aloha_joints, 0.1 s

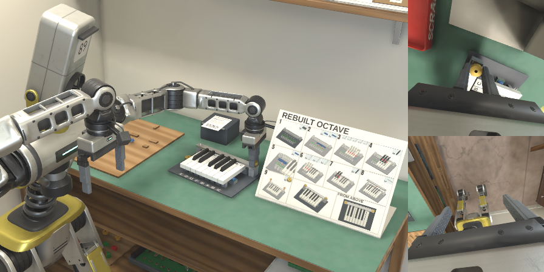R joints 140 35 -99 106 -46 98 -109, 322 -113 341, 0 0 -100, 0 -100 0, 110. L joints 39 81 -36 74 83 -89 -6, 387 590 64, 5 0 -100, 8 -100 0, 25. Torso joints 407. Base. Camera 1093 -970 1033, -45 77 -46, 86 51 2
[0.683, 1.421, -0.628, 1.286, 1.452, -1.548, -0.110, 0.23, 2.435, 0.609, -1.722, 1.849, -0.796, 1.717, -1.897, 1.00, 0.407, 0.000, 0.000, 0.000]

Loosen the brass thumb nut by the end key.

[0.670, 1.418, -0.610, 1.281, 1.454, -1.551, 0.400, 0.00, 2.436, 0.608, -1.722, 1.849, -0.796, 1.717, -1.896, 1.00, 0.407, 0.000, 0.000, 0.000]
